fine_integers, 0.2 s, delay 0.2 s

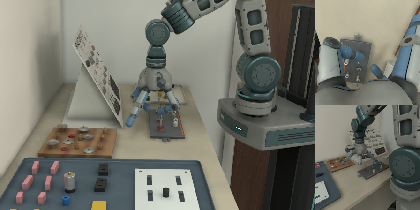R 452 45 64, 0 0 -100, 58 -82 0, 29, tips 0 -23 128, 125 0 138, 0 24 128, -125 0 138. Base. Camera 872 1170 504, -34 -89 -32, -94 34 4
45229,4542,6377,29923,9543,-71,2852,0,-2345,12750,12452,0,13766,0,2407,12799,-12461,0,13758,0,0,0

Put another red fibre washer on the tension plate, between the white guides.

54034,8539,5985,29830,9977,89,2863,0,-2350,12745,12442,0,13778,0,2418,12790,-12418,0,13777,8,0,2
